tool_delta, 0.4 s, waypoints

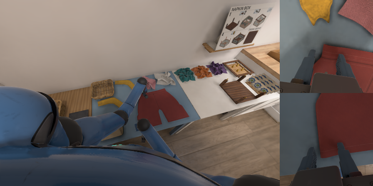R 7 806 220, -6 97 22, 96 0 27, 45. L 9 807 519, -3 99 13, 96 0 26, 45. Base. Camera 1617, 0 83 56, 100 0 0

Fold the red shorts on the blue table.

R494499515500499500500 L502501514500500500500 B500500500
